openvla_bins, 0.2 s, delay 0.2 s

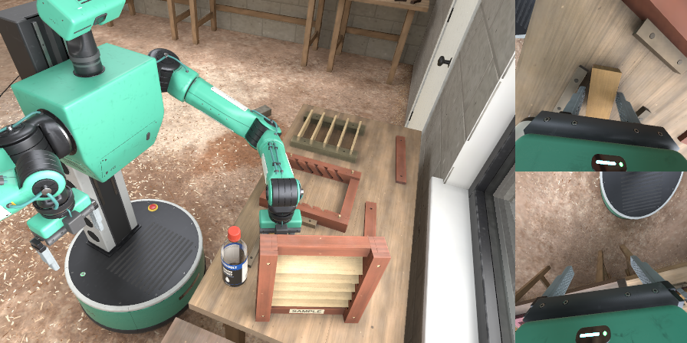R -398 159 776, -4 74 67, 48 -58 66, 110. L 57 206 1022, -3 74 67, 100 -1 6, 59. Base. Camera 859, 4 -74 -67

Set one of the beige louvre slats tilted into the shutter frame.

128 128 128 128 128 128 255 136 101 122 129 129 129 81 128 128 128
